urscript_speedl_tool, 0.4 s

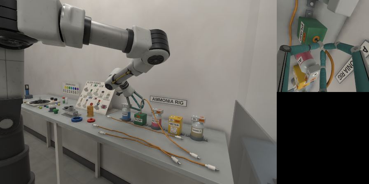R 23 238 889, 51 77 39, 54 -64 54, 11, tips 0 -17 200, 9 4 197, -7 5 197. Base. Camera 358, 0 14 99, 100 -3 0

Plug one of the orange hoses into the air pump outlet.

speedl(in_tool([0.000, -0.005, 0.009, 0.00, 0.00, 0.00]), a=5)
rq_move(255)
set_thumb([0.000, 0.000, 0.000])
set_index([0.000, 0.000, 0.000])
set_middle([0.000, 0.000, 0.000])
set_base([0.000, 0.000, 0.000])
